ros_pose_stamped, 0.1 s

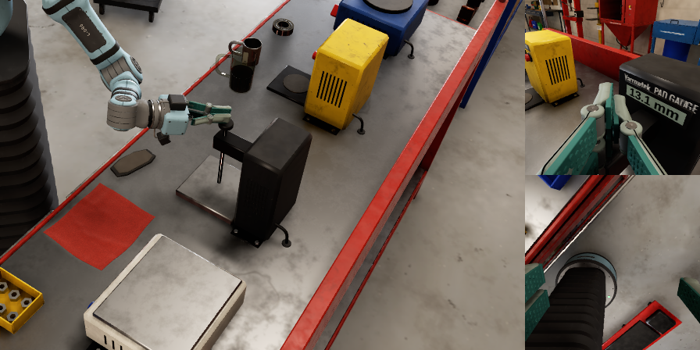R 552 -212 226, 0 0 -100, 0 -100 0, 120. L 330 569 267, -3 98 -18, 100 4 0, 0. Camera 1367 250 1259, -63 27 -73, 26 96 13
right_pose: {position: {x: 0.5518, y: -0.2122, z: 0.2264}, orientation: {x: -1.000, y: 0.000, z: 0.000, w: 0.000}}
right_gripper: {position: 0.1200}
left_pose: {position: {x: 0.3304, y: 0.5691, z: 0.2669}, orientation: {x: -0.533, y: -0.554, z: -0.445, w: 0.459}}
left_gripper: {position: 0.0000}

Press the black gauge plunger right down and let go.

right_pose: {position: {x: 0.5518, y: -0.2117, z: 0.2266}, orientation: {x: -1.000, y: 0.000, z: 0.000, w: 0.000}}
left_pose: {position: {x: 0.3306, y: 0.5692, z: 0.2537}, orientation: {x: -0.536, y: -0.555, z: -0.443, w: 0.457}}
left_gripper: {position: 0.0003}
